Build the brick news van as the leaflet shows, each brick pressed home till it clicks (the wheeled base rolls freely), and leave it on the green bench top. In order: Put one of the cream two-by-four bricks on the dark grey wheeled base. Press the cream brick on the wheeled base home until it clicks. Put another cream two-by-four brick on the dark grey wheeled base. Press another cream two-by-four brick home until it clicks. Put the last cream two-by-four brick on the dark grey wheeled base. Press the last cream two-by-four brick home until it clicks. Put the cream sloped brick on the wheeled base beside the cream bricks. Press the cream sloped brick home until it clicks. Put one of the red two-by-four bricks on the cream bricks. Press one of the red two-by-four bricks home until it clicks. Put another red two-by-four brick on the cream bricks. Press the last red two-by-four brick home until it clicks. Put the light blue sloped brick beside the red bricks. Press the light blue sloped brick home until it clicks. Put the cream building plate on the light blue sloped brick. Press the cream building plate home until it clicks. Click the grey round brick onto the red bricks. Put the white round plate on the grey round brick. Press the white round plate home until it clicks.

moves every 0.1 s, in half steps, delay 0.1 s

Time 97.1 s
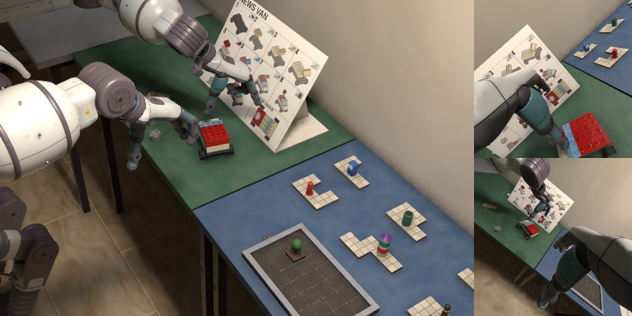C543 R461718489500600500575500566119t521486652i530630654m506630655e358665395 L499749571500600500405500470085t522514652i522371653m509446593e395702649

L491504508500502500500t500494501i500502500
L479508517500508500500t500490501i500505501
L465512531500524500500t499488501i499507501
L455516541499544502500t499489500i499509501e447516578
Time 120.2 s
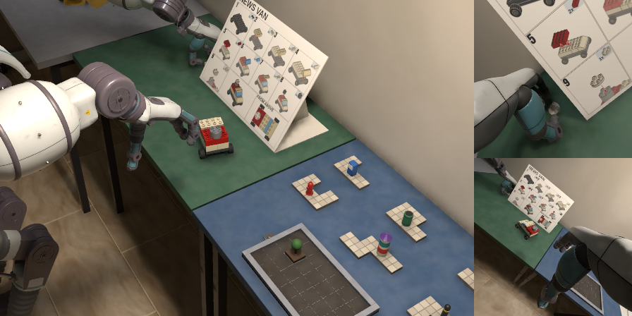C543 R461718489500600500575500566119t521486652i530630654m506630655e357665395 L480779662500600500408500461021t524471633i525414635m508446593e350699693

L498514499i500505500
L498506499i500505500
Lt500495500i500504500
Lt501501499i501504499
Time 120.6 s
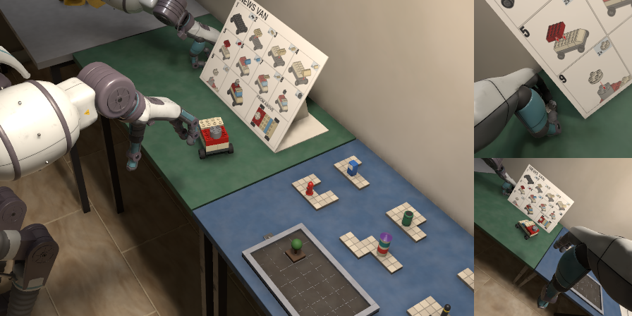C543 R461718489500600500575500566119t521486652i530630654m506630655e357665395 L479779662500600500408500461013t524466634i526418635m508446593e350700693

Lm500500498
Lt501500499i501505499m500500497
Lt500498499i500503500
Li500503500m500500498
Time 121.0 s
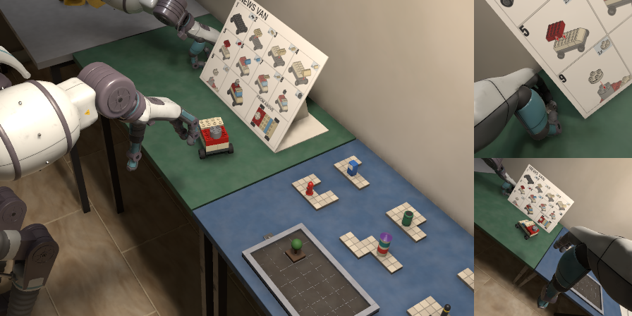C543 R461718489500600500575500566119t521486652i530630654m506630655e357665395 L479779662500600500408500461013t525467633i526420634m508445590e350701693

Lt500498499
L500502500
L500488500m500500499
L497470500e496476502
L479446501e476462511
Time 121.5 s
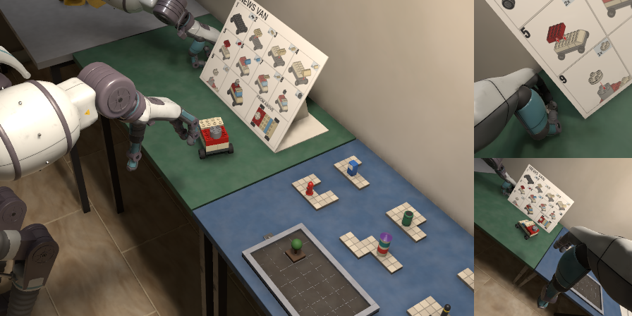C543 R461718489500600500575500566119t521486652i530630654m506630655e357665395 L479775662500600500408500461013t525466633i526420635m509445588e349699694

L453430501500502500500t500497499i501505498m500500499e455456521
L418432503500504500500t500496499i501506498m500500498e421460534
L396448496500508500500t500495498i501507498m500500498e406466537
L399460465500510500500t500494498i501507498m500500497e421474529
